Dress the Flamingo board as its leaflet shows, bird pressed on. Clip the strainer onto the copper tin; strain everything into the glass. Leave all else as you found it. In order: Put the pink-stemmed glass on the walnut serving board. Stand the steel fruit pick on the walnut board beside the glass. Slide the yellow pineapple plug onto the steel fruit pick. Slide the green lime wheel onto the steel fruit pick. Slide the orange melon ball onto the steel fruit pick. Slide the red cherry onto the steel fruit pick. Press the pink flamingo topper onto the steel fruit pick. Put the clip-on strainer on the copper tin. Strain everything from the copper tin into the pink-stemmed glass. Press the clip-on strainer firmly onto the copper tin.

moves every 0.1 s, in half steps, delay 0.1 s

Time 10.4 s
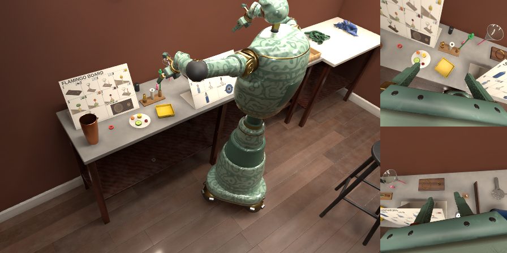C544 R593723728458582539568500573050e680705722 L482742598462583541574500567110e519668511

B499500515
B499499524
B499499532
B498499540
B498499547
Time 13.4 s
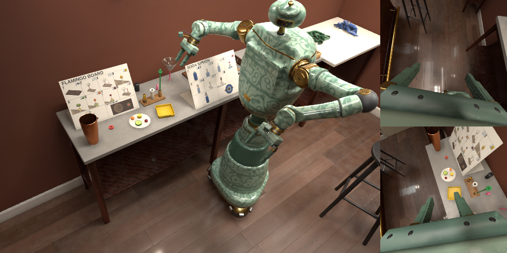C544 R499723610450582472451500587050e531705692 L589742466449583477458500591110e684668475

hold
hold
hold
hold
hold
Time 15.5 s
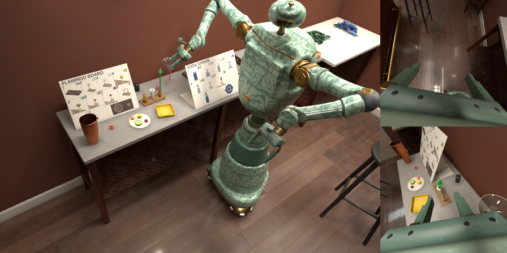C544 R487756664425563479468493594050e559671718 L591742465450583476457500590110e685668476

R548524606495506513500
R546528605494506515500
R541540601494506517500
R534554592493506519500
R520574576493508519500
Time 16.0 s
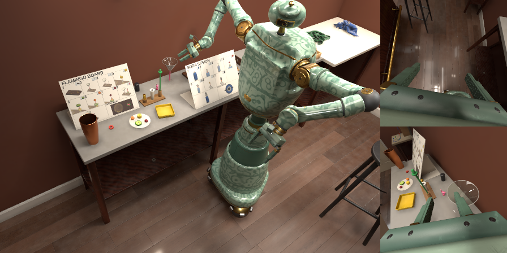C544 R499763692416551481474494596050e572671723 L591742465450583476457500590110e685668476

R505588560491508518500
R490600539491506518500
R478604519493504519500
R471602502494506517500e420626440
R472592496493506512500e456616447
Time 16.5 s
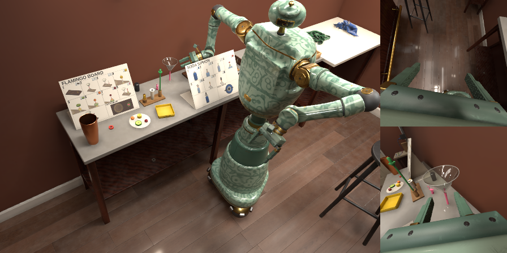C544 R499786705408535481479498598050e556694717 L591742465450583476457500590110e685668476

R486570497495508507500
R490540498498506506500
R496520500
R496510499
R498504499
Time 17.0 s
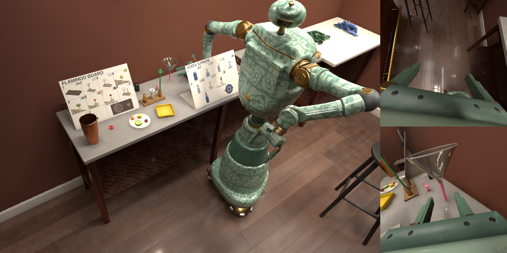C544 R495801705405527483482500598050e550714709 L591742465450583476457500590110e685668476

hold
hold
hold
hold
R490502498
R478506496
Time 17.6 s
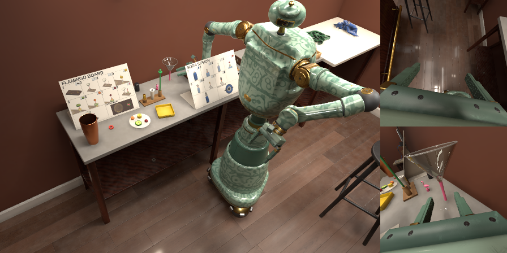C544 R495801705405528484483500599050e549714708 L591742465450583476457500590110e685668476

R461512490
R447516487
R443516487
R447516488
R460512493500500500500
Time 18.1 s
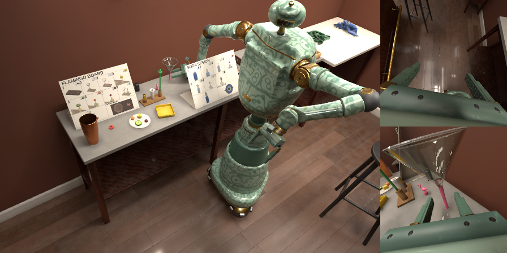C544 R483805702405527483483500599050e547718704 L591742465450583476457500590110e685668476

R472506496
R486502497
hold
R500500500
hold
R499500502500500500460
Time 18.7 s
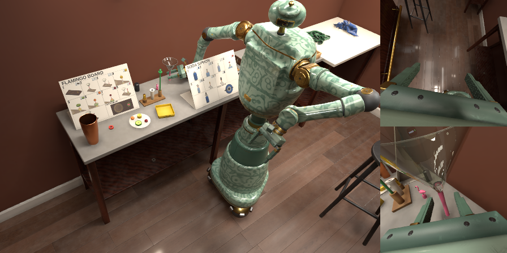C544 R478806701405527483483500598050e546721701 L591742465450583476457500590110e685668476

R502500501500500500460
R502500501500500500460
R500498500500500500480
hold
hold
